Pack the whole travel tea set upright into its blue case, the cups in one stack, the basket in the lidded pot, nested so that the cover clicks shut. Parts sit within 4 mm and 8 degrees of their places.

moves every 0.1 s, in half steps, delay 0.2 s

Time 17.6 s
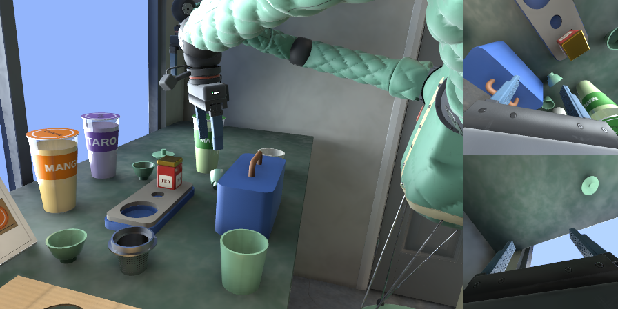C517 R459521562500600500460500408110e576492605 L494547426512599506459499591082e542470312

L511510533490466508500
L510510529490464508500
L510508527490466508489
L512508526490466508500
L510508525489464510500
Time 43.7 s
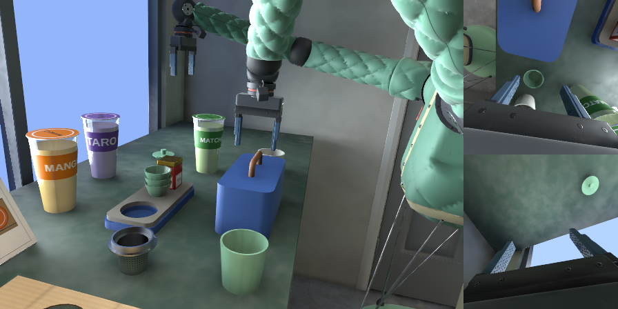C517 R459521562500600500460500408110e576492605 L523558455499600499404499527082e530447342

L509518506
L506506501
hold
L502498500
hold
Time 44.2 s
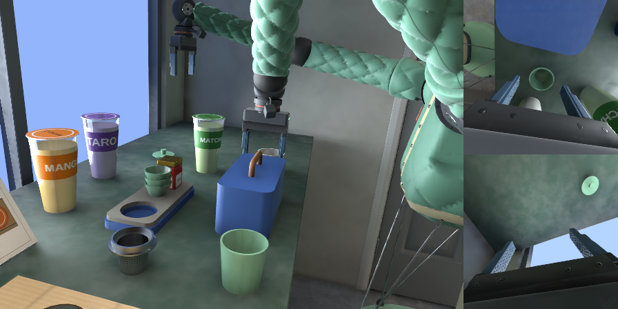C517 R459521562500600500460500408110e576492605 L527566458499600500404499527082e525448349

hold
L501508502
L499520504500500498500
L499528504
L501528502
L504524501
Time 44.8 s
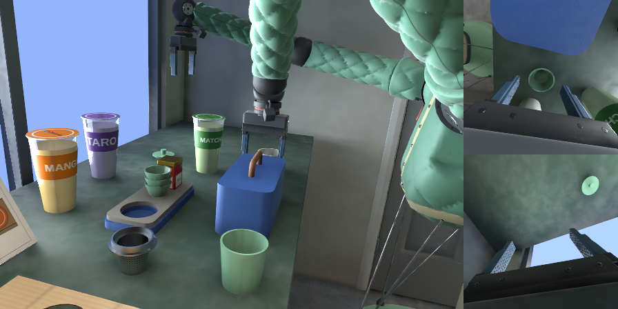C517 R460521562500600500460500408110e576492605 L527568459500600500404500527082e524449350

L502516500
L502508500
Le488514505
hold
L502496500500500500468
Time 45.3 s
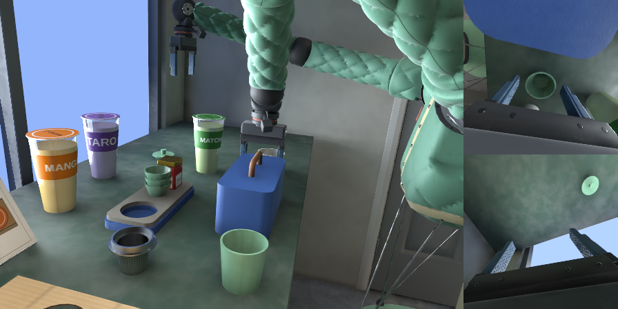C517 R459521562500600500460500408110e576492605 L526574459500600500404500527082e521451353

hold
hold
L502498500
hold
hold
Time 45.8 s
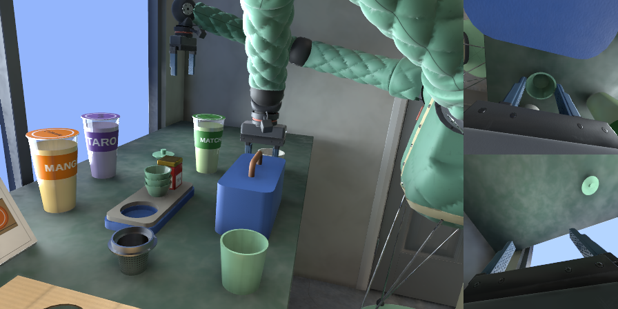C517 R459521562500600500460500408110e576492605 L526574459501600500404501527057e521452352

L500472500500500502490
L494446501
L478424499
L458416496e522494470
L442414494
L435422489
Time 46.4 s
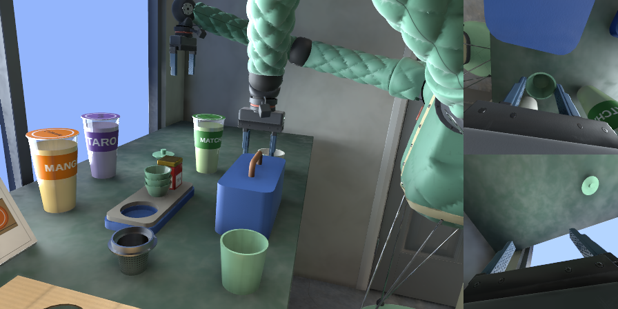C517 R460521562500600500460500408110e576492605 L523563459500600500404500527057e525448348

L427430479
L423438467
L424454457
L424466447
L424478439e504534464
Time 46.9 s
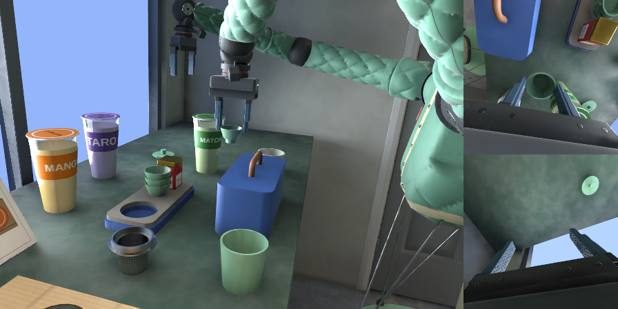C517 R459521562500600500460500408110e576492605 L501544451500600500404500527057e533449335

L426486431e504540464
L429498428
L431504426
L435508427
L441514430
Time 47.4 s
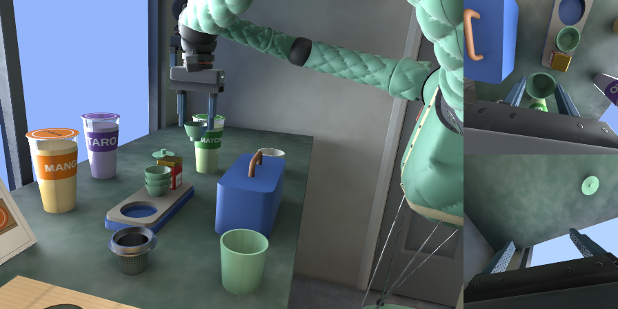C517 R459521562500600500460500408110e576492605 L481542433500600500404500527057e538459322

L449520438
L459524449
L475524467
L486522482
L496514493
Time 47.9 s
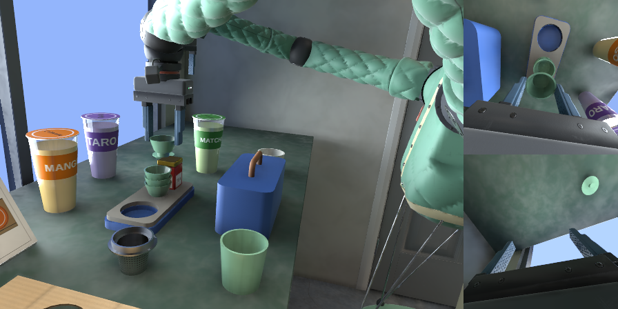C517 R459521562500600500460500408110e576492605 L469547419500600500404500527057e540465317

L500506498
hold
hold
hold
L503510503e483510510
L503524503e481512512
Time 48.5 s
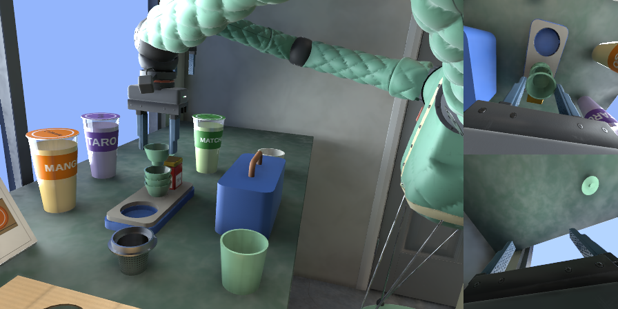C517 R459521562500600500460500408110e576492605 L467551417500600500404500527057e539467316

L502532500
L502530500
L504524501
L504514501
L502504500
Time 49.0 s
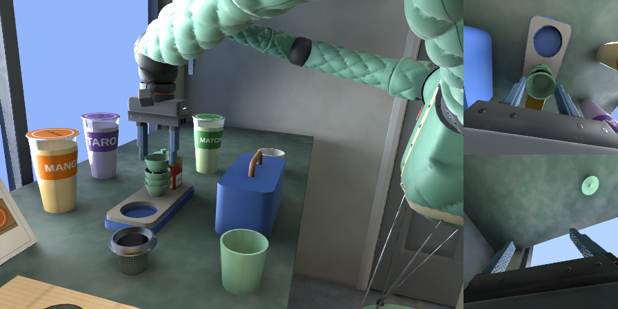C517 R459521562500600500460500408110e576492605 L467558417500600500404500527057e537469316

hold
hold
hold
L504496501500500500515
hold
hold
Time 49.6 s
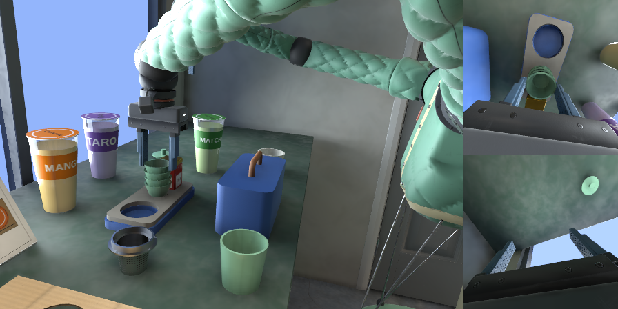C517 R459521562500600500460500408110e576492605 L467560417500600500404500527057e537470316

hold
L502496500
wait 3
L508470502
L515448508500500500532
L541442528
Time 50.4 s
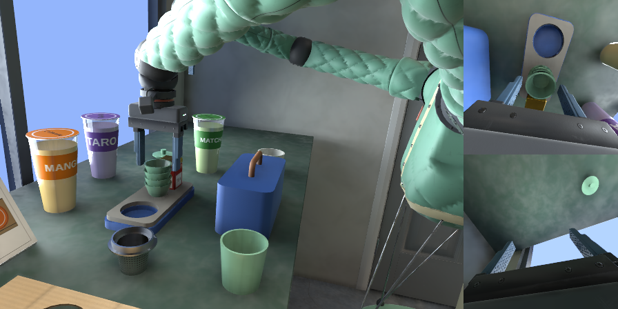C517 R459521562500600500460500408110e576492605 L467560417500600500404500527072e537470316

L569456547
L585470557
L590482561e488478526
L590488561e484478531
L590490561e481472537
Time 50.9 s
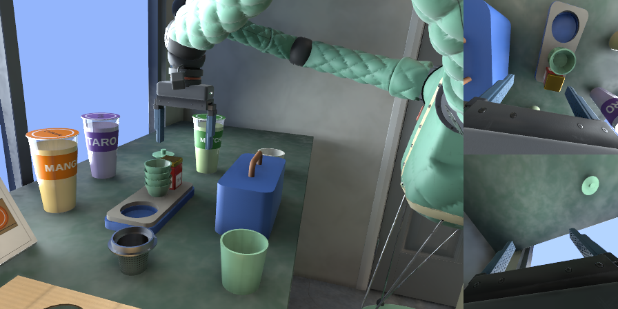C517 R460521562500600500460500408110e576492605 L482549427500600500404500527104e539464317

L592490563e480466542
L589492564
L589496566
L586498570
L582502571
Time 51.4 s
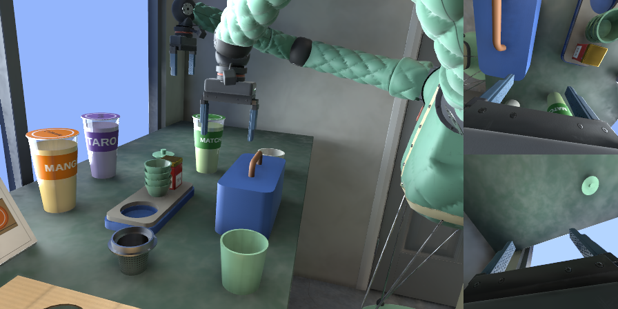C517 R459521562500600500460500408110e576492605 L505547444500600500404500527104e537455325

L578506576e463464588
L573510583e457468601
L566516586e458470609
L557524588e445496610
L548528585e437522602
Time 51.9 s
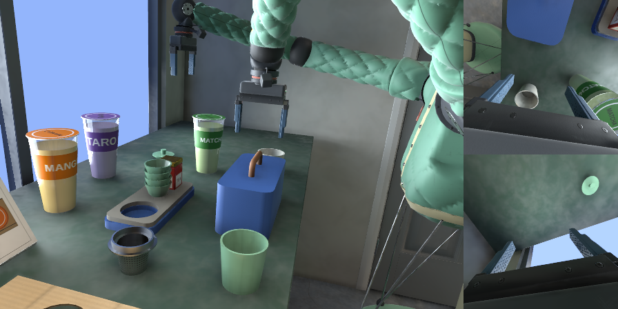C517 R459521562500600500460500408110e576492605 L527550466500600500404500527104e529441352

L537532579e444522598
L529530567e460512591
L520528546e469516569
L514522528e468534538
L507514512e470544513
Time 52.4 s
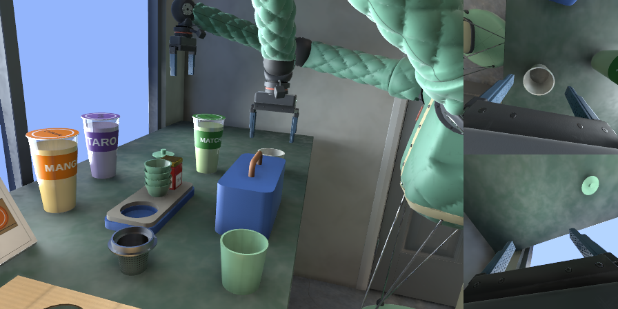C517 R459521562500600500460500408110e576492605 L536558483500600499404500527104e519442372

L503506503e475540500
L502500500e484528498
hold
L502498500
hold
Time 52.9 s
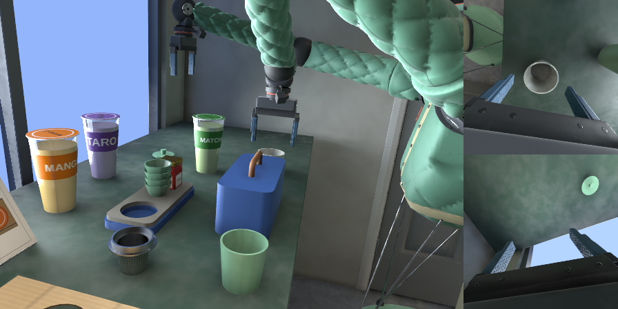C517 R459521562500600500460500408110e576492605 L537561486500600500404500527104e514448376

L502500500
L502512500
L500526500
L500536500
L501536502
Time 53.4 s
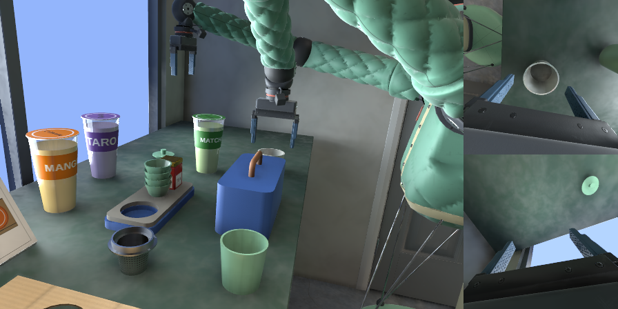C517 R459521562500600500460500408110e576492605 L536564486500600500404500527104e513449377

L503528503
L504522501
L502510500
hold
hold
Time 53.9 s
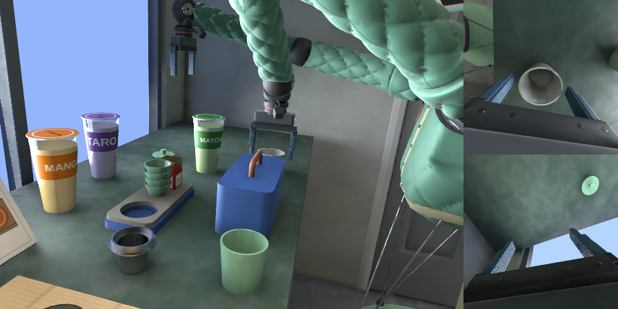C517 R459521562500600500460500408110e576492605 L536571486500600500404500527104e511452380

L502498500500500500468
hold
hold
hold
hold
hold
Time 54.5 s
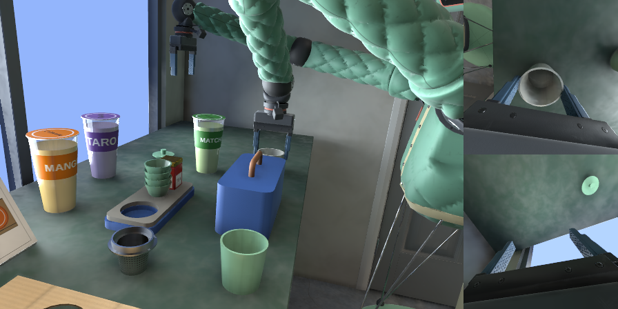C517 R459521562500600500460500408110e576492605 L536571486500600500404500527079e511452380

hold
L502498500500500500504
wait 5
L502470499500500500490e502500492
L502438499e511488478
L501408496e521476464
L498396489e527474457
L491390477e532476442
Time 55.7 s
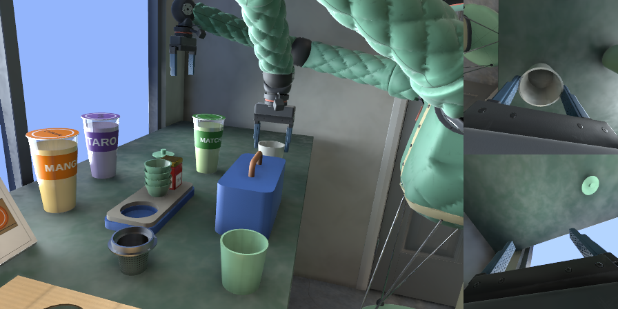C517 R459521562500600500460500408110e576492605 L536561485500600500404500527079e514448375

L486396466e532486434
L473412448e534500420
L463430430e532516407
L454460415500498502500e528536402
L449480405e526550399
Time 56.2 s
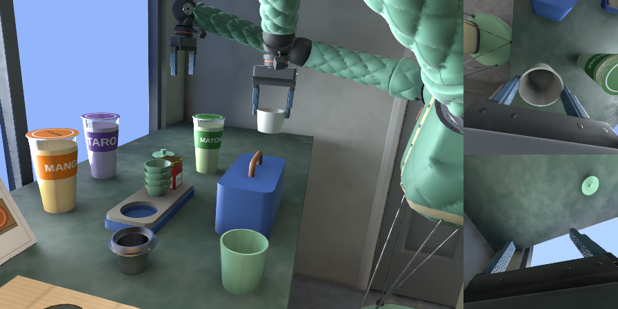C517 R460521562500600500460500408110e576492605 L530536474500600500404500527079e525445353

L445494403e525558403
L444498407e527558414
L441496410e527560420
L437498409e527562428
L433498412e527558437
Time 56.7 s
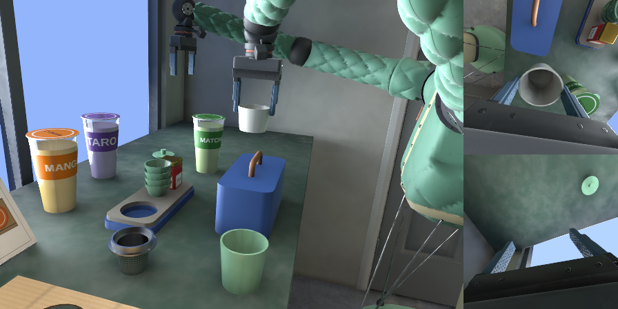C517 R459521562500600500460500408110e576492605 L515534449500600501404500526079e535459325

L430498413e525554446
L428498415e521554454
L426498421
L420498421
L417496425
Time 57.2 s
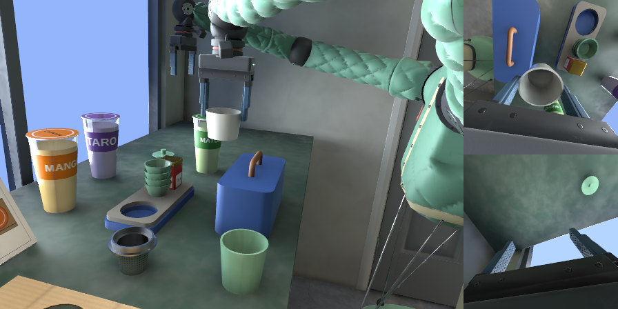C517 R459521562500600500460500408110e576492605 L498534428500600501403500526079e542472311

L418496429498500501500e503524488
L416500431e497522495
L415516433
L422536440
L439560455
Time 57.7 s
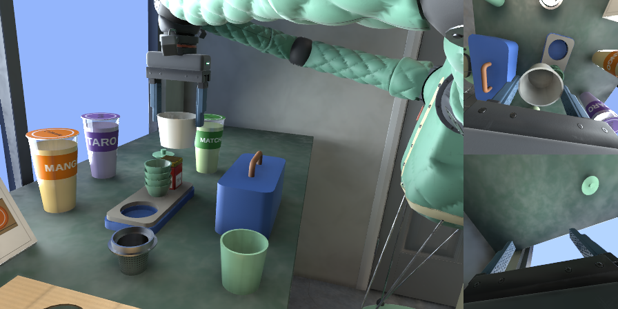C517 R459521562500600500460500408110e576492605 L474536407500600501404500526079e547482303

L455582465
L474584479e481520510
L486578489e481518510
L497558497e480510514
L500538500
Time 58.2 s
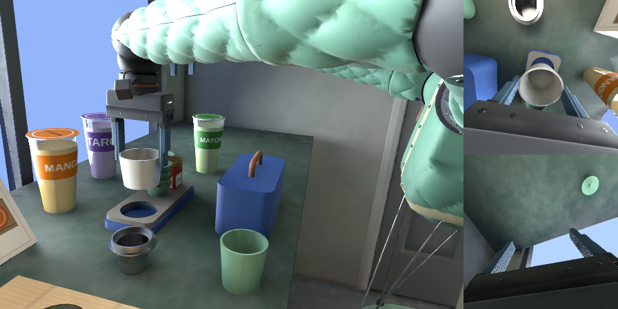C517 R459521562500600500460500408110e576492605 L463553398500600500404500526079e546487302

L502520500
L502506500
hold
hold
hold
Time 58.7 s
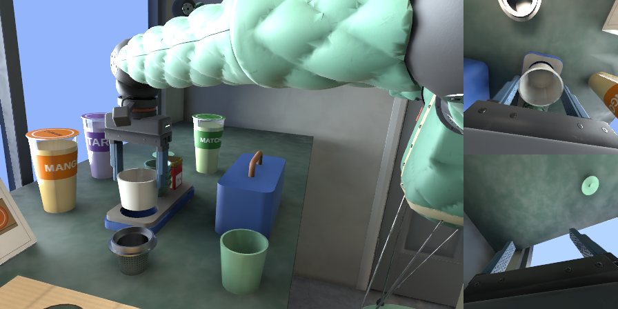C517 R459521562500600500460500408110e576492605 L462562398500600500404500526079e545489302

L501508502
L501522504
L501528502502500500500
L502526500
L504520501
L504512501
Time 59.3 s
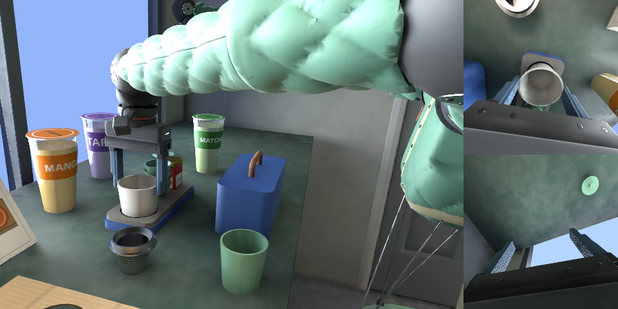C517 R459521562500600500460500408110e576492605 L462567398500600501404499526079e544490303

hold
L502498500
hold
hold
L502498500500500500515
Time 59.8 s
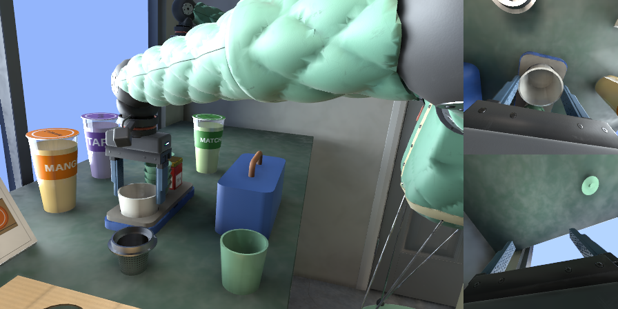C517 R459521562500600500460500408110e576492605 L462570399500600501404500526079e544490303

hold
hold
hold
hold
L504494501
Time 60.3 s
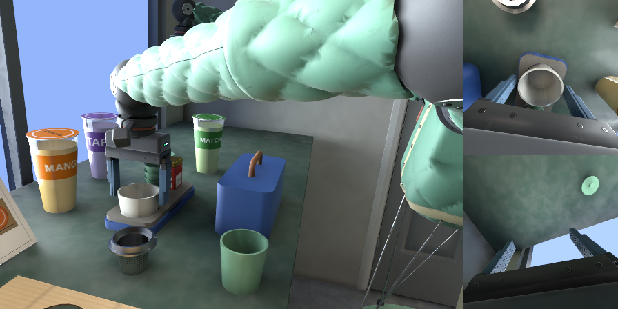C517 R459521562500600500460500408110e576492605 L462570398500600501404500526094e543490303

hold
hold
hold
L502470500
L507446496
L530438476
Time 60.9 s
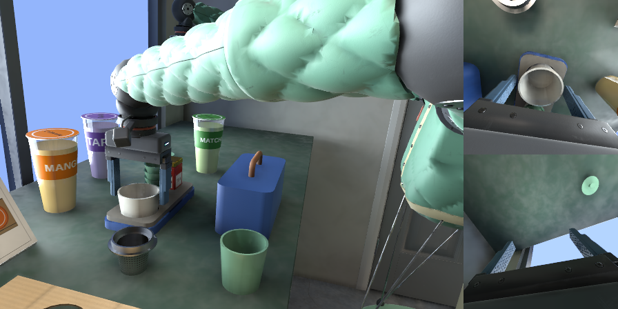C517 R459521562500600500460500408110e576492605 L462570398500600501404500526094e544490303

L556452454e545540457
L574470440e561568445
L582490433
L582496431498500500500
L582496431
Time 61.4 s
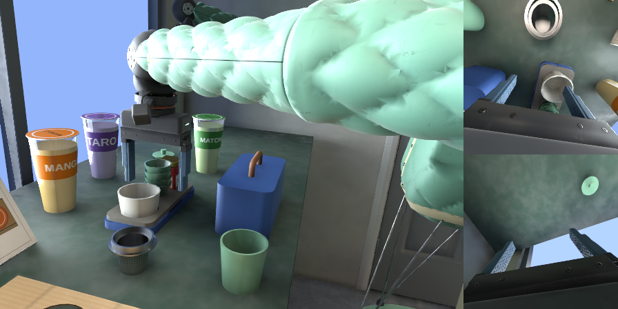C517 R460521562500600500460500408110e576492605 L474558388499600501404499526094e555499293

L584494432
L582490433
L582488433e577594479
L580486433
L572488441e569556488
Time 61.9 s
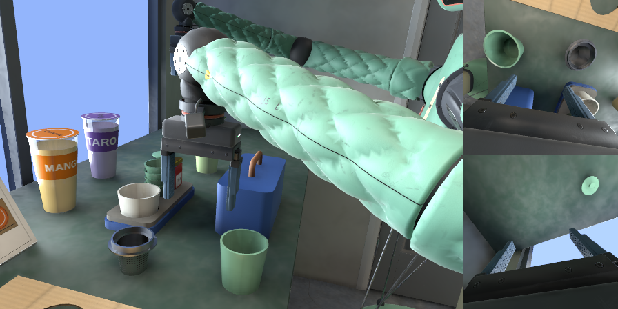C517 R459521562500600500460500408110e576492605 L495557370499600501404499526094e578530281

L559492450e558534491
L543502465e543520494
L528508478e530504493
L515508489e514486495
Le503478495
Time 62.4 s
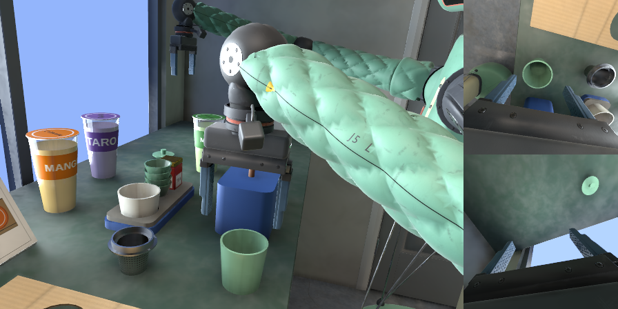C517 R460521562500600500460500408110e576492605 L510557357499600501404499526094e597547278

hold
hold
L504510499
L507522498498502500500
L507530498
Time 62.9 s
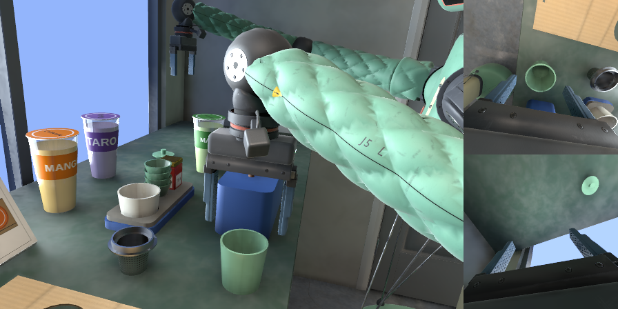C517 R459521562500600500460500408110e576492605 L511559356500600500404500526094e601546277

L504528499
L502526500
L502518500
hold
hold
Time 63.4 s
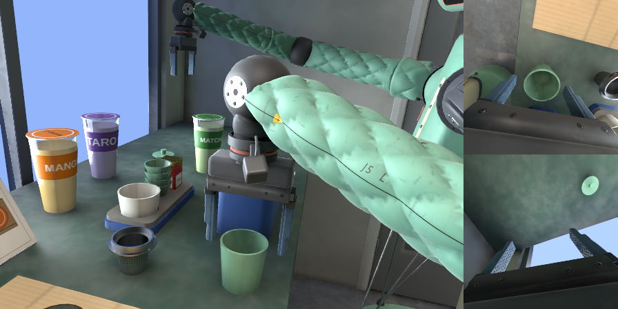C517 R459521562500600500460500408110e576492605 L512566356500600499404500527094e603548277

hold
L502498500500500500468
hold
hold
hold
hold
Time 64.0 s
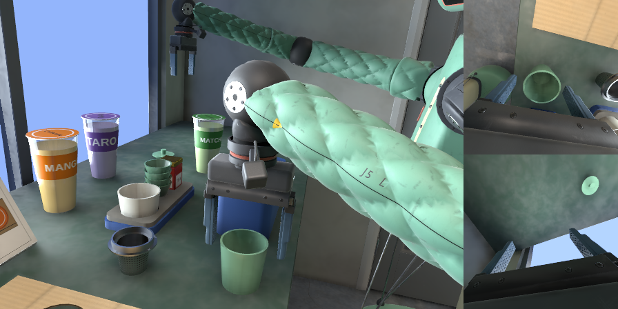C517 R459521562500600500460500408110e576492605 L512567356500600499404500527084e603548277

hold
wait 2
L499472506500500500490
L489446512
L466432531e430438502
L447434549
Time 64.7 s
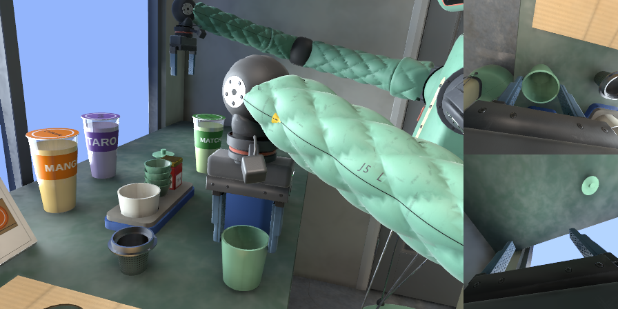C517 R459521562500600500460500408110e576492605 L511564356500600499404501527069e602547277

L434444560
L427452567501500502500
L424458568
L424462568
L422466568
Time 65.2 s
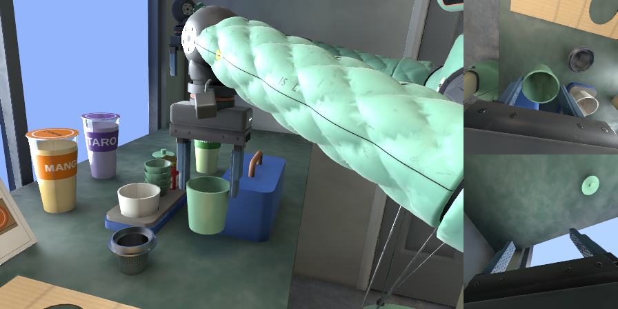C517 R459521562500600500460500408110e576492605 L495550370500600500404500527069e581528280

L422470570
L424478570e412410557
L424484568501498502500
L432496562
L443504550e439432557
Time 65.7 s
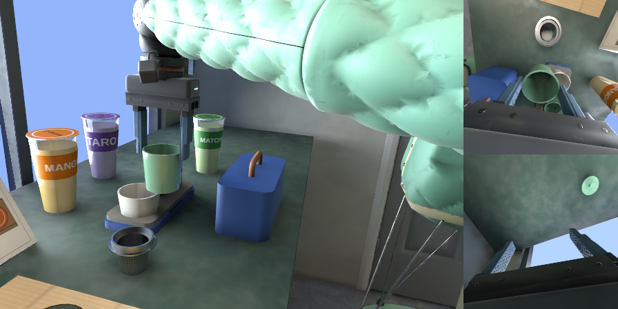C517 R459521562500600500460500408110e576492605 L472543390500600500404500527069e554499294

L463514532e459450542
L482518516
L497516505
hold
L502498500
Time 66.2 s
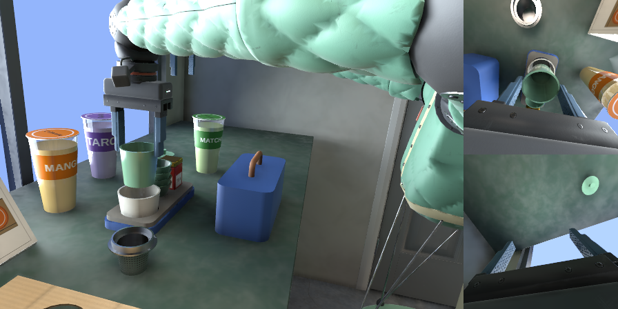C517 R459521562500600500460500408110e576492605 L462547398500600500404500526069e546490302

hold
hold
hold
L504508501498500500500
L501522502499500498500
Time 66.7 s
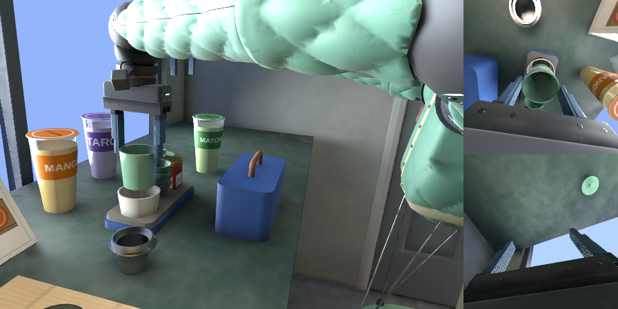C517 R459521562500600500460500408110e576492605 L462548398499600500404499526069e546490302

L501532502
L502534500
L504534501
L504532501e486486515
L504530501
